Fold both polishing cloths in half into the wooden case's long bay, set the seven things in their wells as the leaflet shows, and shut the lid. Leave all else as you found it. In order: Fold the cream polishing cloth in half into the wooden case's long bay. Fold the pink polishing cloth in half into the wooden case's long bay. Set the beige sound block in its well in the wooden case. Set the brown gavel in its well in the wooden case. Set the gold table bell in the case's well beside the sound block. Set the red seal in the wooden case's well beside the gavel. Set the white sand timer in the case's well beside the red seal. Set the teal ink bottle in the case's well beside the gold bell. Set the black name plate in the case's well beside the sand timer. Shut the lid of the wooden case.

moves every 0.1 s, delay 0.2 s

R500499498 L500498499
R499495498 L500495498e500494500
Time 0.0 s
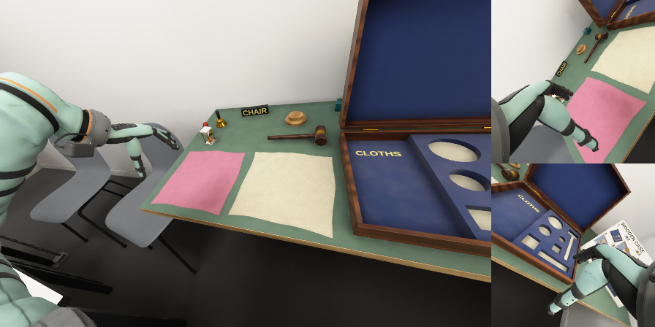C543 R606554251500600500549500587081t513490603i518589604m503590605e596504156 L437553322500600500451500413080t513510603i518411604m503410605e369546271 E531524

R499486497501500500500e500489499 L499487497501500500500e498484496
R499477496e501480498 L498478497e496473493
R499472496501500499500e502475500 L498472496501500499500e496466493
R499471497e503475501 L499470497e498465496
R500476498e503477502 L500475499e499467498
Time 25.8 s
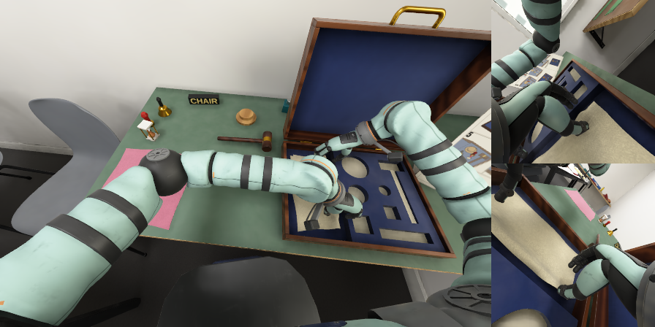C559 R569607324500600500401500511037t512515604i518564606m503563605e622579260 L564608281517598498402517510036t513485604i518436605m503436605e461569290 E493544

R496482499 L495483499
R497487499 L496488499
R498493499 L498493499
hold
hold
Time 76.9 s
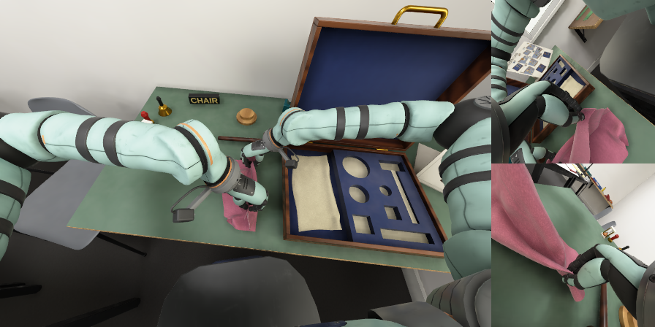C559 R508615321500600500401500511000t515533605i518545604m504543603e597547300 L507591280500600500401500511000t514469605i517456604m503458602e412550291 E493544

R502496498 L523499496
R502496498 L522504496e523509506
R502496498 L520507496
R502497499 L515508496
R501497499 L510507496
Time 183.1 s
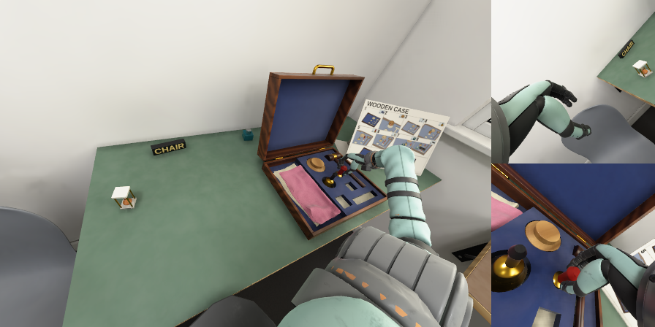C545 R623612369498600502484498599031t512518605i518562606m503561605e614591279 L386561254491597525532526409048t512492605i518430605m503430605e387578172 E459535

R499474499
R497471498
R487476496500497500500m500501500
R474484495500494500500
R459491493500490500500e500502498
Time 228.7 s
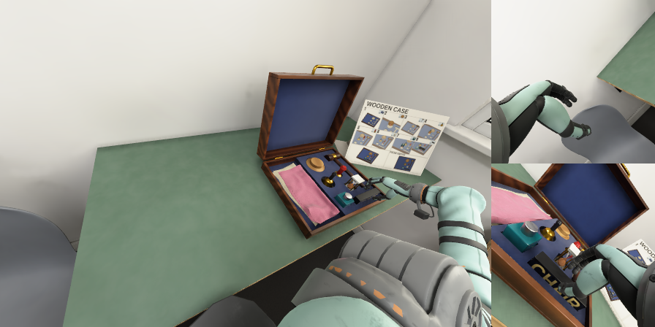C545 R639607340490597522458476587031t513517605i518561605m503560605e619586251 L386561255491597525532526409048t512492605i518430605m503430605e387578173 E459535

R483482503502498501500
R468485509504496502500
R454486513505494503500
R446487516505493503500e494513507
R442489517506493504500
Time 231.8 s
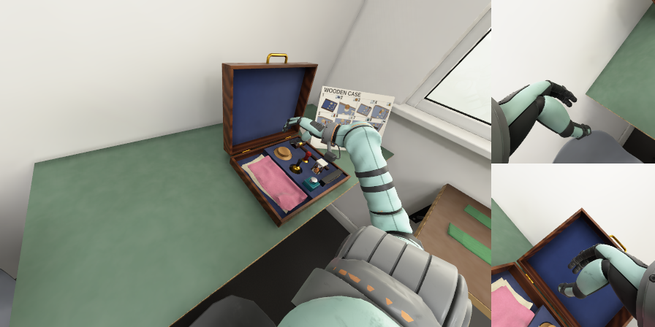C545 R550576366460584538439445557032t513517605i518561605m503561605e611592284 L387561254491597525532526409048t512492605i518430605m503430605e387577172 E459535

B487490431
B488491437
B490492446
B492494457
B494496470
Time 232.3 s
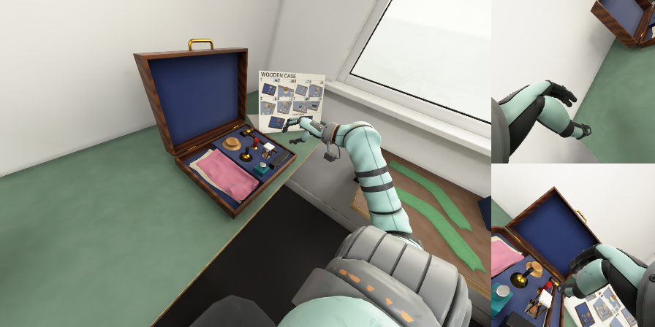C545 R549577366460584538439445557032t513517605i518561605m503561605e610593284 L387561254491597525532526409048t512492605i518430605m503430605e386577172 E459535

B497498485
hold
hold
hold
hold
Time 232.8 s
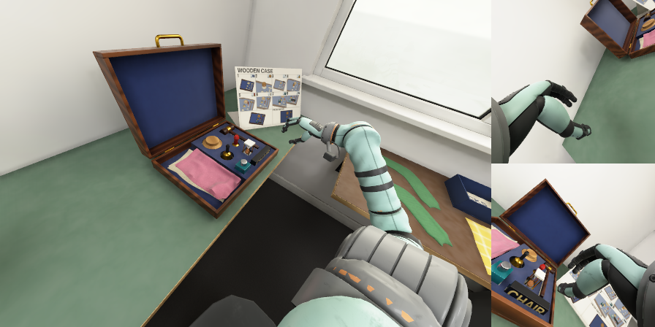C545 R549577366460584538438445557032t513517605i518561605m503561605e611592284 L387561254491597525532526409048t512492605i518430605m503430605e387577172 E459535

hold
hold
hold
R498498500t499502500m500499500
R490493504500499500500i500498500
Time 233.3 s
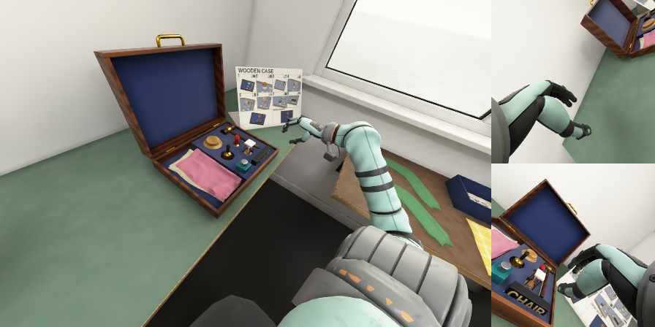C545 R549576366460584538439445557032t513517605i518561605m503561605e611592284 L387561254491597525532526409048t512492605i518430605m503430605e387577172 E459535

R480488509501498501500
R467482516501497502500t500501500
R455476522501496502500
R448473525501496502500e478479550
R446472525502496502500e472477550
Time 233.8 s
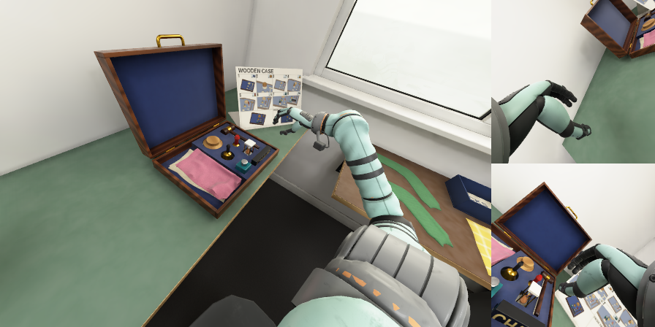C545 R535569374457583536437444553028t512519605i518559605m503560605e607586299 L387561254491597525532526409048t512492605i518430605m503430605e387577172 E459535

R445470525502496503500e469474547
R445469525502497503500e465472544
R445468524502498502500e460473541
R445467523502498502500e454476538
R446465521502498502500e448479534
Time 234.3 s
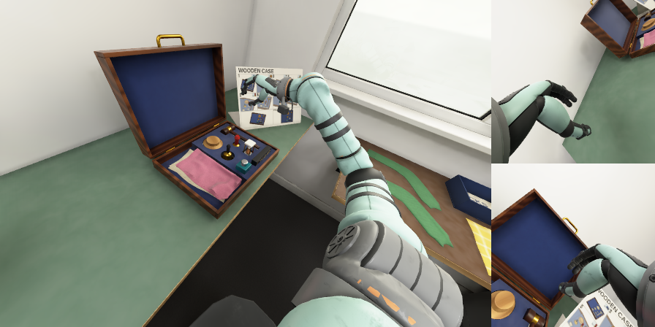C545 R505555388452580535436441548028t512519605i518559605m503560605e590572323 L387561254491597525532526409048t512492605i518430605m503430605e387577172 E459535

R446464520502499502500e442482529
R445463519502499503500
R445463519
R444464518502501502500
R445466517
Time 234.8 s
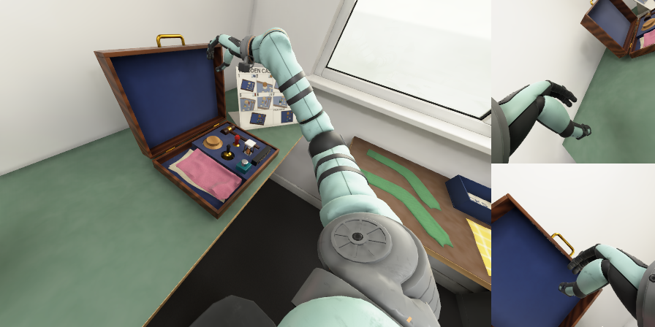C545 R476536400449578535436438546028t512519605i518559605m503560605e559560338 L387561254491597525532526409048t512492605i518430605m503430605e387577172 E459535

R450471515502501501500
R457479513
R468493511502500501500
R478506509
R484515509
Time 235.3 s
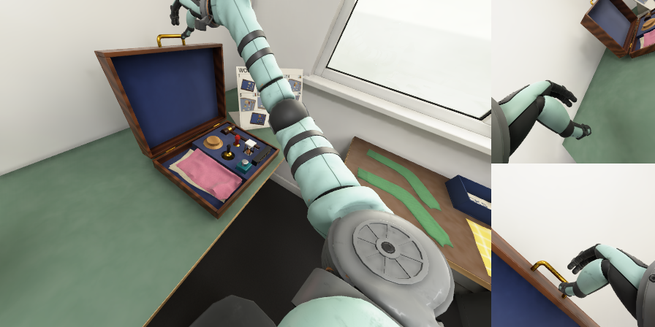C545 R451525410448577537437436545028t512519605i518559605m503560605e531545338 L387561254491597525532526409048t512492605i518430605m503430605e388577172 E459535

R487517509
R490514506
R493510503
hold
R500501499500501500500t500498500
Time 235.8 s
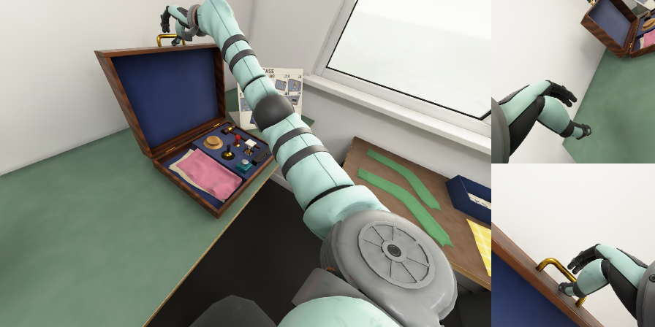C545 R444532414448577538438436544026t513521604i518559605m503560605e523544336 L387561254491597525532526409048t512492605i518430605m503430605e387577172 E459535

Rt500497500
Rt500496500
Rt500500501i500498500m500497500
Rt500502501i500496500m500495500
Rt500502501i500496500m500495500
Rt500503500i500495500m500495500
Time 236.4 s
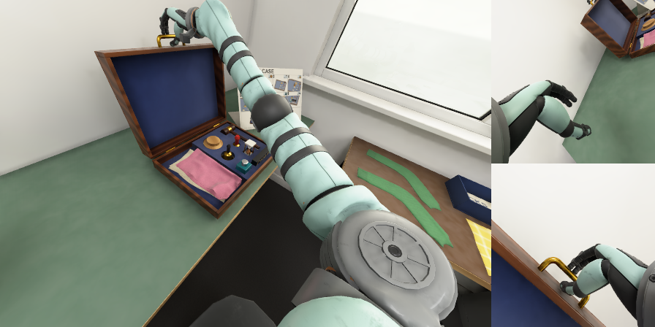C545 R444533414448577538438436545022t513523604i518558605m503557605e522544336 L387561254491597525532526409048t512492605i518430605m503430605e387577172 E459535

Rt500504500i500496500m500495500
Rt500504500i500495500m500495500
Rt500504500i500495500m500495500
Rt500504500i500495500m500495500
Rt500505500i500495500m500495500
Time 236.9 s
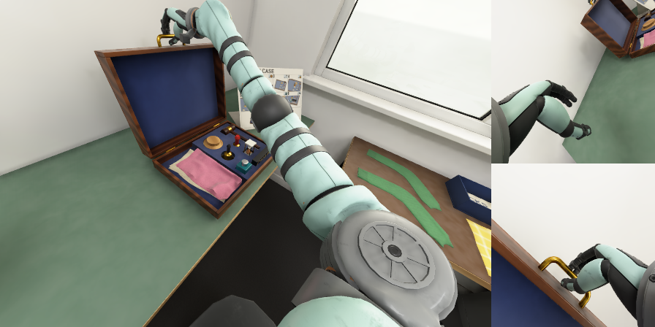C545 R444533414448577538438436545010t513528605i518550605m503550605e522544336 L387561254491597525532526409048t512492605i518430605m503430605e387577172 E459535

Rt500505500i500495500m500494500
Rt500499500i500495500m500495500
Rt500505498i500498499m500499499
Rt501516494i499492496m500497497
Rt503527487i499486492m501494495
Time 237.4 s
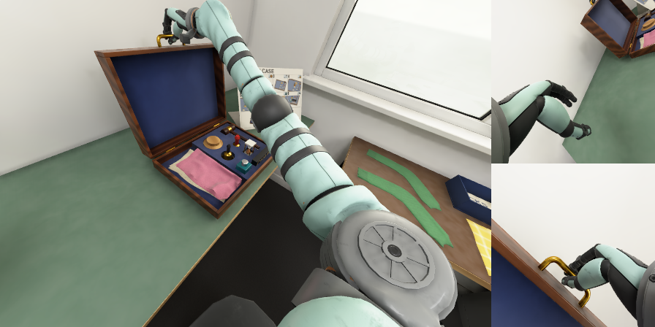C545 R444533414448577538438436545000t513531605i518543605m503543605e522544336 L387561254491597525532526409048t512492605i518430605m503430605e387577172 E459535

Rt504533481i499482489m501491494
Rt505531482m500493496
Rt504524487i500489494m500497499
R503495497t503516492i500494497m500500501
R511493492t501508496i501499499m501503502
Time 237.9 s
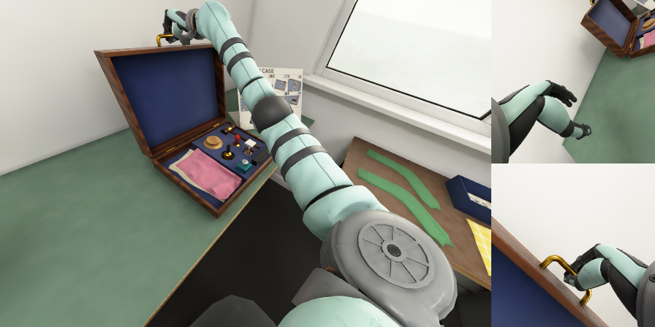C546 R444534414448577538438436545000t512535603i517540603m503538601e523545336 L387561254491597525532526409048t512492605i518430605m503430605e387577171 E459535

R522491484t500500499i502504501m500505502
R536490474500499501500t501511495i500496498m500501500
R546491467t503523488i499486493m500495497
R550495464t504528484i498480489m501490494
R549498464m501492495
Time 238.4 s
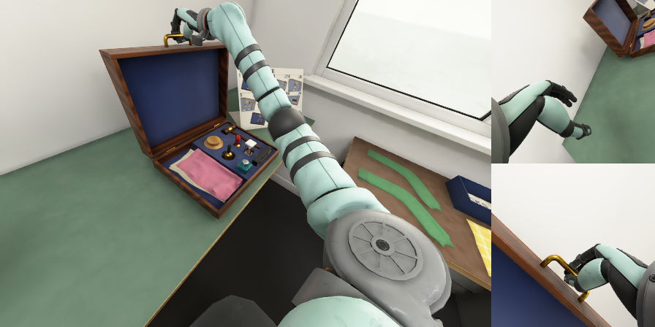C546 R457531404448576538438435545000t512537602i517543604m503541603e541554339 L387561254491597525532526409048t512492605i518430605m503430605e388577171 E459535

R549501465
R550505465m502494497
R550510465500500501500t506526485i499481490
R549515465501500503500e556517477
R546519466502499503500e550525472
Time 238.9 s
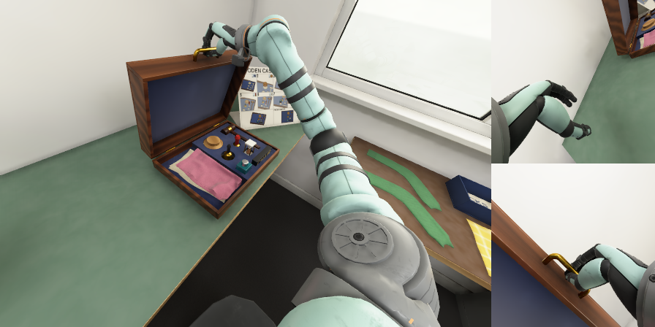C546 R483535386447575539439434544000t513539602i517543604m506540603e574561334 L387561254491597525532526409048t512492605i518430605m503430605e388577171 E459535

R544523467502499503500t504526484e542533468
R542528468502499504500i498479488
R541532470503500504500m498493495
R539535472503500503500
R536538473503500503500
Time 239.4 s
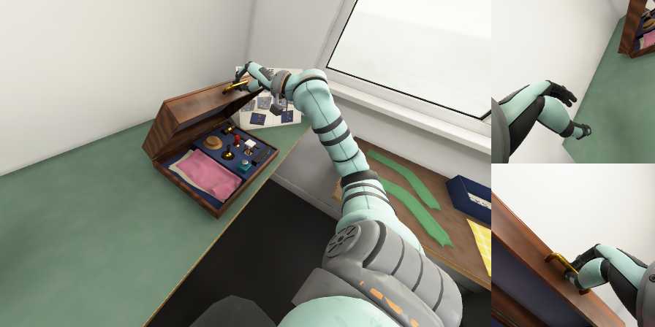C546 R505550369441569542444428540000t513539602i518544604m506540603e595582315 L387561254491597525532526409048t512492605i518430605m503430605e387578172 E459535

R533542476502500503500e512545444
R531545478502500503500
R528547480502500503500
R524550482502500503500e499526441
R521551485502499502500e491523447
